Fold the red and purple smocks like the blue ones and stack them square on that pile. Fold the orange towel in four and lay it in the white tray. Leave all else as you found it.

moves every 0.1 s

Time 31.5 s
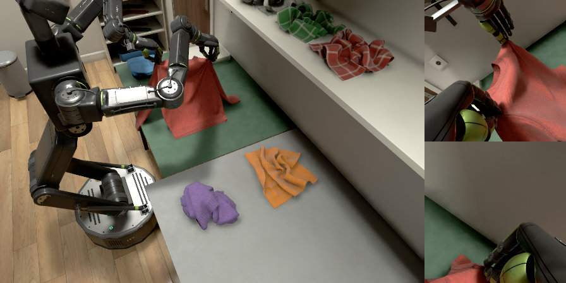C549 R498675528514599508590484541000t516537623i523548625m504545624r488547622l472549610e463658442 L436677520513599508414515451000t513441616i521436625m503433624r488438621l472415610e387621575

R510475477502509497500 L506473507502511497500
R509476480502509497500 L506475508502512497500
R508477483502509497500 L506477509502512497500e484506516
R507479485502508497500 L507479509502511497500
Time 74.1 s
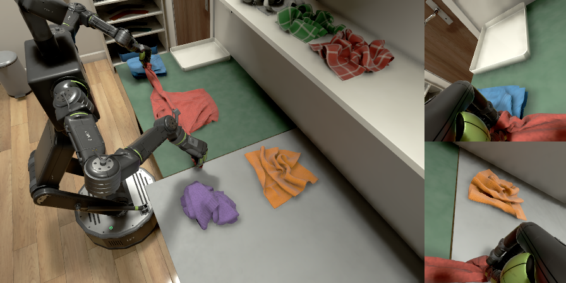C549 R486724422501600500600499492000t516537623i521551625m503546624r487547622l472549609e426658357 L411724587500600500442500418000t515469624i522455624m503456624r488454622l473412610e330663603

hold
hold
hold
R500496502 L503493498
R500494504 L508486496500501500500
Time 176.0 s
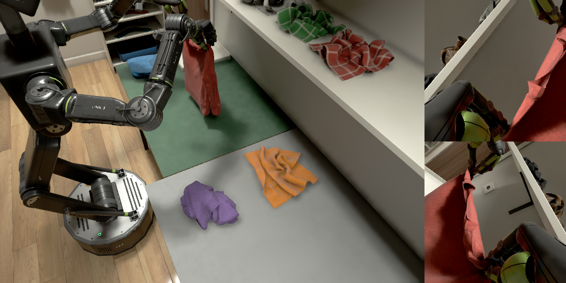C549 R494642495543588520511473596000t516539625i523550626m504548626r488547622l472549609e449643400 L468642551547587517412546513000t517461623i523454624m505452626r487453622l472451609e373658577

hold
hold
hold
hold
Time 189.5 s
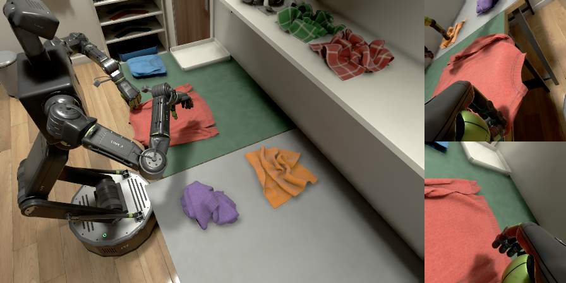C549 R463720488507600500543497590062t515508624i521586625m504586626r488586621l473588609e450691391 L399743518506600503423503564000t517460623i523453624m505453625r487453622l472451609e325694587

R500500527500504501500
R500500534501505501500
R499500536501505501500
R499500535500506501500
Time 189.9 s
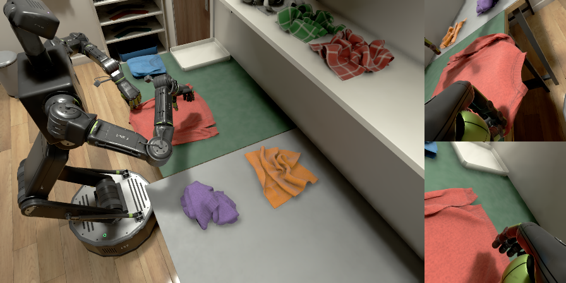C549 R464721503505600500550498586062t515508624i521586625m504586626r488586621l473588609e452693405 L400743518506600503423503564000t517460623i523453624m505453625r487453622l472451609e325694587

R499501534501506501500
R499502534501506501500
R499502534501506501500
R499502533501506501500
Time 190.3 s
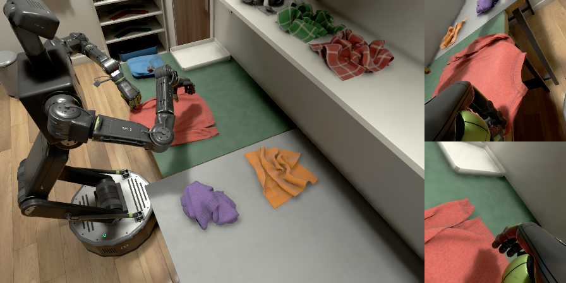C549 R463722519502600501558498581062t515508624i521586625m504586626r488586621l473588609e452694422 L399743518506600503423503564000t517460623i523453624m505453625r487453622l472451609e325694587

R498503532501507500500
R498503531501507500500e494496533
R498503531501507500500
R498504531501507500500
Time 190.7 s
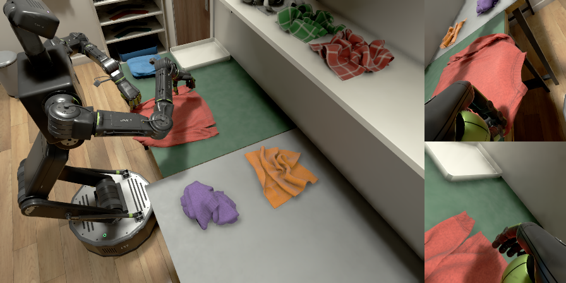C549 R463724533501600501567498575062t515508624i521586625m504586626r488586621l473588609e449693437 L399743518506600503423503564000t517460623i523453624m505453625r487453622l472451609e325694587

R497505530501507500500
R497504529501507500500
R496506530500507499500e486492533
R495508531500508499500e487484533
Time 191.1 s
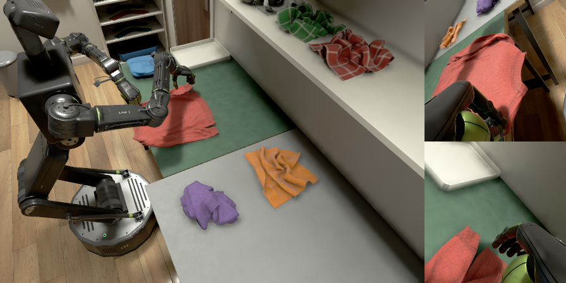C549 R461728547501600500574499567062t515508624i521586625m504586626r488586621l473588609e443691452 L399743518506600503423503564000t517460623i523453624m505453625r487453622l472451609e325694587

R495512533501509499500e483482538
R495516533501510500500e477482539
R495519527501509500500e476484535
R497521519501507499500e477490528
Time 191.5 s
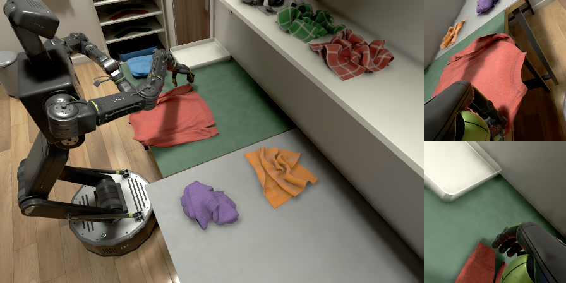C549 R459736561501600500583499556062t515508624i521586625m504586626r488586621l473588609e434683468 L399743519506600503423503564000t517460623i523453624m505453625r487453622l472451609e326694587

R499522509
R499521502
R500518499
R500513498
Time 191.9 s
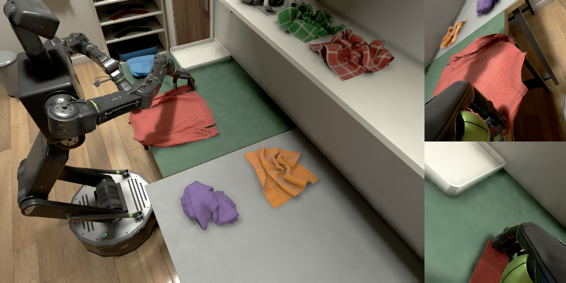C549 R460745563502600501584498555062t515508624i521586625m504586626r488586621l473588609e429686472 L399743518506600503423503564000t517460623i523453624m505453625r487453622l472451609e326694587

R499506498
hold
hold
Rt500506500i500495500m500495500r500495500l500496500
hold
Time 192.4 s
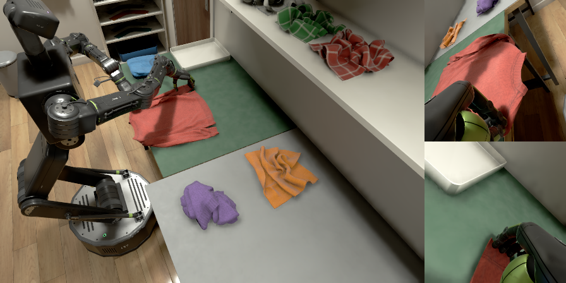C549 R460745563502600501584498555061t515509624i521585625m504585625r488585621l473586610e428686472 L399743518506600503423503564000t517460623i523453624m505453625r487453622l472451609e326694587

Ri500495500m500495500r500495500l500497500
Ri500495500m500495500r500495500l500497500
Rt500505500i500495500m500495500r500495500l500497500
Ri500495500m500495500r500495500l500497500
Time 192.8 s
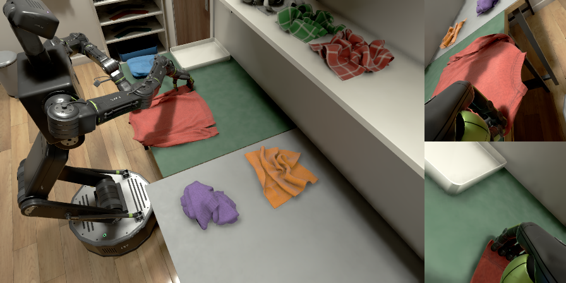C549 R459745563502600501584498555053t515510624i521578625m504579626r488578622l473581610e428686472 L399743518506600503423503564000t517460623i523453624m505453625r487453622l472451609e326694587

Rt500501500i500495500m500495500r500495500l500497500
Ri500495500m500495500r500495500l500497500
Ri500495500m500494500r500495500l500497500
Ri500495500m500494500r500495500l500497500
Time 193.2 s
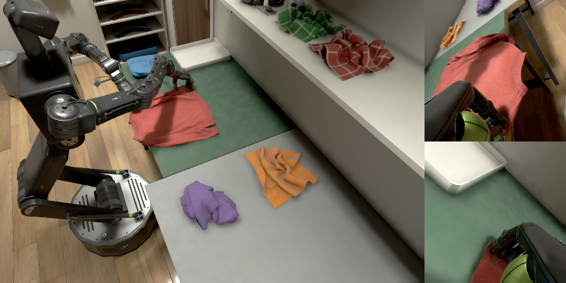C549 R459745563502600501584498555049t514509624i521572625m504574626r488572622l473578610e428686472 L399743518506600503423503564000t517460623i523453624m505453625r487453622l472451609e326694587

Ri500495500m500494500r500495500l500497500
Ri500495500m500494499r500495500l500497500
Ri500495500m500494499r500495500l500497500
Ri500495500m500494500r500495500l500496500
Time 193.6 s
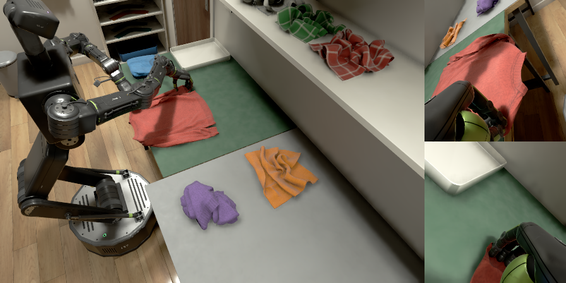C549 R459745563502600501584498555043t514509624i521567626m504568625r488566622l473574610e428686472 L399743518506600503423503564000t517460623i523453624m505453625r487453622l472451609e326694587

Ri500494500m500495500r500495500l500496500
Ri500494500m500495500r500495500l500496500
Ri500494500m500494500r500495500l500495500
Ri500493499m500495500r500495500l500495500
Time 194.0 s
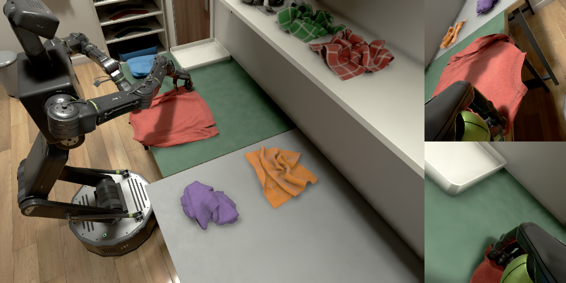C549 R460745563502600501584498555037t515509624i521562626m504561625r488559622l472569610e428686472 L399743518506600503423503564000t517460623i523453624m505453625r487453622l472451609e326694587

R499502498i500492499m500495500r500495500l500494500
Ri500492499m500494500r500495500l500494500
Ri500494500m500494500r500495500l500494500
Ri499493499m500494499r500495500l500494500
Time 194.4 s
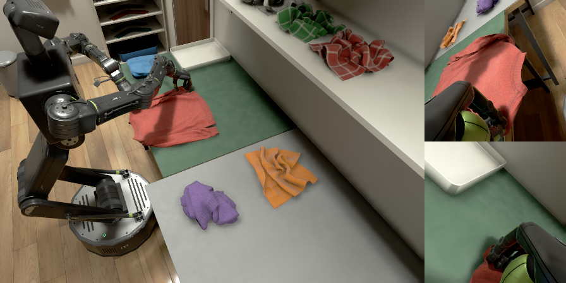C549 R460745563502600501584498555030t515510624i522555626m504555626r488553622l472561610e428686472 L399743518506600503423503564000t517460623i523453624m505453625r487453622l472451609e326694587

Ri499493499m500494500r500495500l500494500
Ri500492498m500495500r500495500l500494499
Rt501507500i500495499m500497500l500493499
Rt501519499i499494498m500498499l500493500
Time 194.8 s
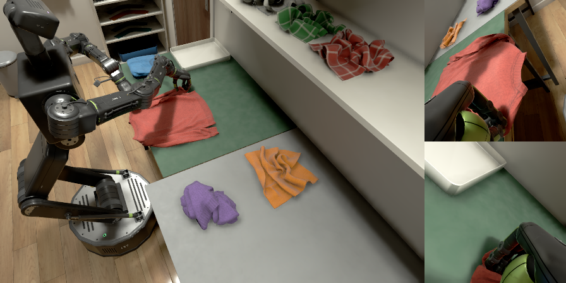C549 R460745563502600501584498555023t514510624i521548625m504549626r488547622l472553609e428686472 L399743518506600503423503564000t517460623i523453624m505453625r487453622l472451609e326694587

Rt502529496i498490496m501495497
Rt503535492i498486494m501492496l501498500
Rt503528492m501492497
Rt503523493
